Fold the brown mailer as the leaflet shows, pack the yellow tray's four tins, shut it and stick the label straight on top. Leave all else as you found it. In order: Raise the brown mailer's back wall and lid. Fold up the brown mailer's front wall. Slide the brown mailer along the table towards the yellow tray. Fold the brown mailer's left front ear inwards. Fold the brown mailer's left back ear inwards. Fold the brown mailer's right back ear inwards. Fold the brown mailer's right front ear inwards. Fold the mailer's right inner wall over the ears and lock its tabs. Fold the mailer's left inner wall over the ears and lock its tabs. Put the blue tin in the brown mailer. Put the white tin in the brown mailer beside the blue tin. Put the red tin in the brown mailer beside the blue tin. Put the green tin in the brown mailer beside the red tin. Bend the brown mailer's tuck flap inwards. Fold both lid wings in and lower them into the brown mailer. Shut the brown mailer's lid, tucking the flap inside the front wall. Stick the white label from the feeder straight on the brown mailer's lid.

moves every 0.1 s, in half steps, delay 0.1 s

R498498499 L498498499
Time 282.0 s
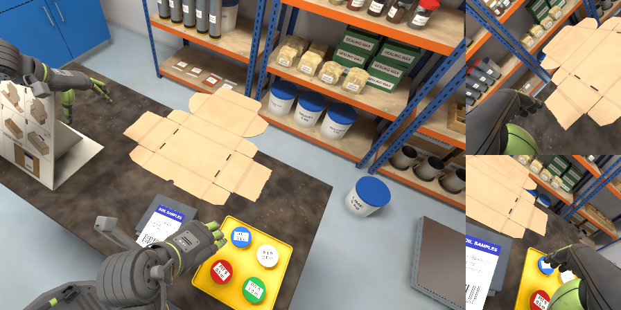C553 R486640292499600499565501576096t515488623i521606624m504606625r487607622l472604602e490626208 L411629381500600500434500425096t515512623i521394624m504394625r487393622l472396602e327618366

R498494499 L498494499
R498486499e500488500 L498486499e500488500
R498474499e500474500 L498474499e500476500
R498462499e500466500 L498462499e500466500
R499454497e501460503 L498454499e500458500
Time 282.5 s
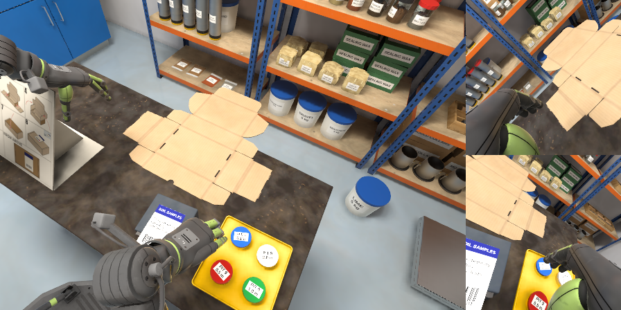C553 R486635292499600499565501576096t515488623i521606624m504606625r487607622l472604602e490621208 L411624381500600499434500425096t515512623i521394624m504394625r487393622l472396602e328614366

R498450499e501456503 L498448499e503456499
R498458499e501462503 L498458499e502462501
R498458499e501462503 L498458499e502462501
R498452499e500456500 L498454499e500456500
R498452499e500454500 L497452498e500456500
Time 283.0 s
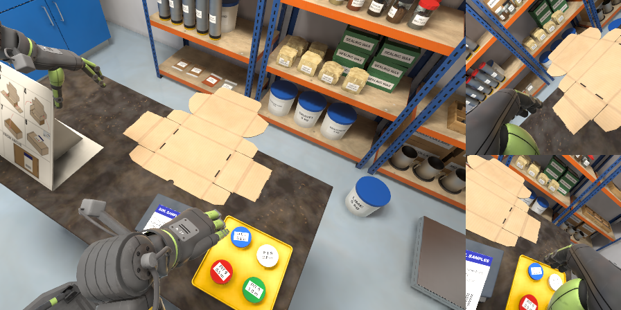C553 R487623292499600499565501576096t515488623i521606624m504606625r487607622l472604602e490610209 L411612382500600499434500425096t516512623i521394624m504394625r487393622l472396602e328602366

R497454498e500458500 L497454498e500458500
R497456498e500458500 L498456499e500458500
R497456501e499458502 L498456499e500458500
R498456499e500458500 L498456499e500458500
R498454499e500456500 L498454499e500456500
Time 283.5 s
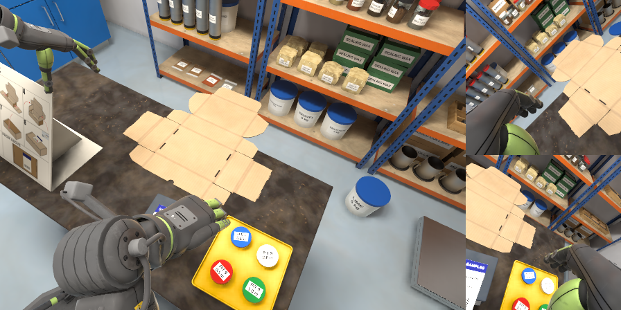C553 R486612292499600499565501576096t515488623i521606624m504606625r487607622l472604602e490600209 L411601381500600499434500425096t515512623i521394624m504394625r487393622l472396602e328593366

R498454499e500456500 L498454499e500456500
R498454499e500456500 L498452499e500456500
R498454499e500456500 L498454499e500456500
R498454499e500456500 L498456499e500456500
R498462499e499458497 L497462498e497460501
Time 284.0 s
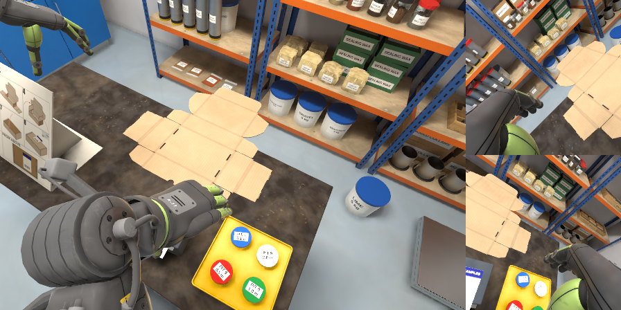C553 R487599292499600499565501576096t515488623i521606624m504606625r487607622l472604602e490586209 L411588382500600499434500425096t515512623i521394624m504394625r487393622l472396602e328578366

R498474499e499470497 L497474498e497470501
R497486498e501486496 L498486499
hold
hold
R498494499
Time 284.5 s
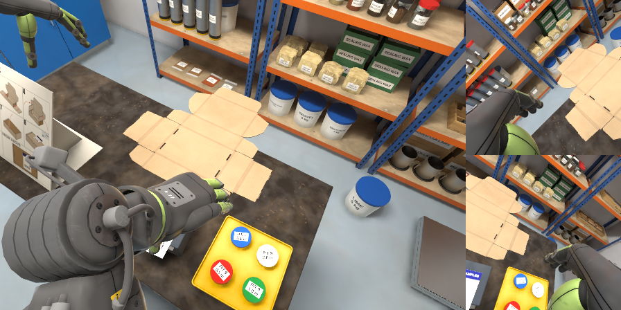C553 R486596292499600499565501576096t515488623i521606624m504606625r487607622l472604602e490581208 L411585382500600499434500425096t515512623i521394624m504394625r487393622l472396602e327575366

hold
hold
E510502
E534506
E567512
E600518
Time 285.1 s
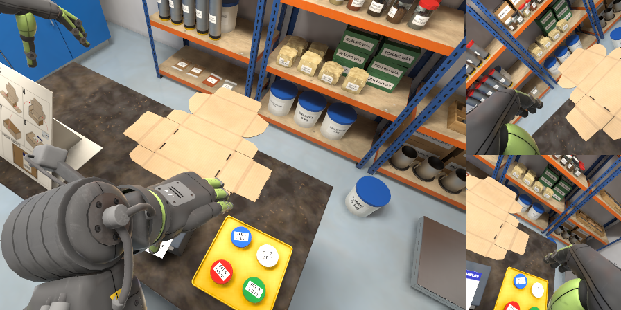C553 R486596292499600499565501576096t515488623i521606624m504606625r487607622l472604602e490581208 L411585382500600499434500425096t515512623i521394624m504394625r487393622l472396602e327575366

E625522
E640525
E641525
E628523
E603518
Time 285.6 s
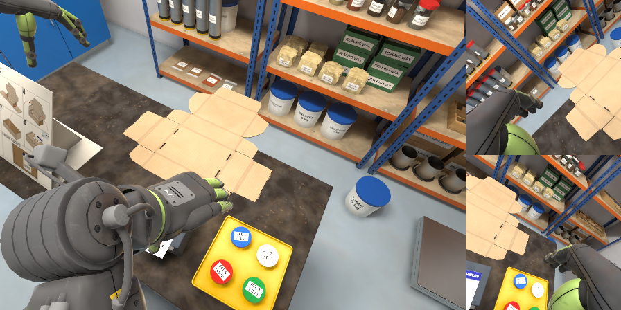C553 R486596292499600499565501576096t515488623i521606624m504606625r487607622l472604602e490581208 L411585382500600499434500425096t515512623i521394624m504394625r487393622l472396602e327574366

E569512
hold
hold
hold
hold
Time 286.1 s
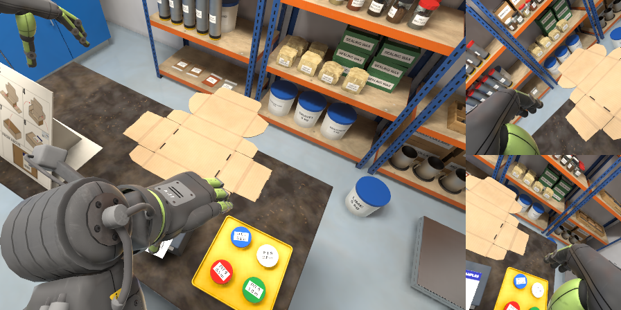C553 R486596292499600499565501576096t515488623i521606624m504606625r487607622l472604602e490581208 L411585382500600499434500425096t515512623i521394624m504394625r487393622l472396602e327574366

hold
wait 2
B502498503
B507491510
B514483520
B521474530
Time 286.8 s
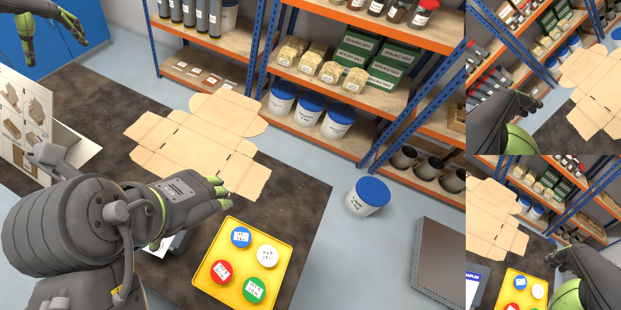C553 R487595294500600499564501577096t515488623i521606624m504606625r487607622l472604602e495581212 L410585383501600499436500424096t515512623i521394624m504394625r487393622l472396602e329575364

B527467538
B533460546
B537456552
B541452557
B543450559
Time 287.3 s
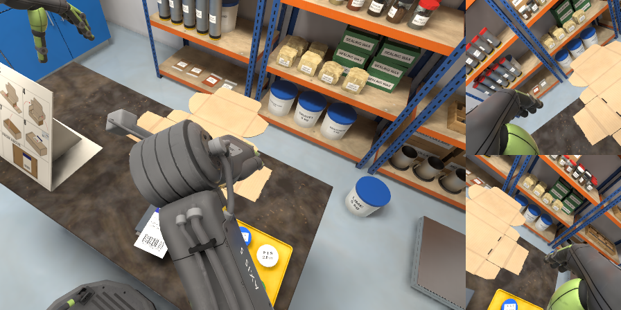C553 R503596311499600499552501585096t515488623i521606624m504606625r487607622l472604602e519581229 L414585388500600500447500415096t515512623i521394624m504394625r487393622l472396602e334574359

B544449561
B543450560
B542451558
B539455554
B535459549
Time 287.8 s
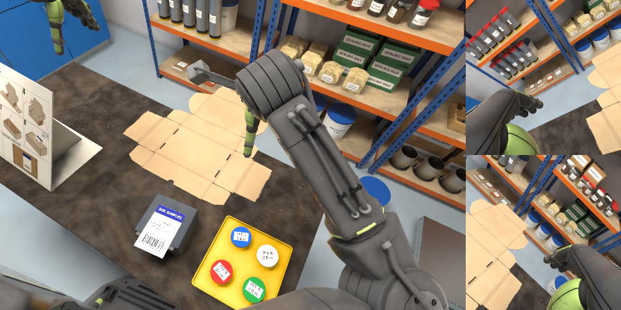C553 R521596346499600499530501595096t515488623i521606624m504606625r487607622l472604602e559581274 L416585399500600500469500405096t515512623i521394624m504394625r487393622l472396602e346575350

B529465542
B523471534
B517479524
B510488514
hold
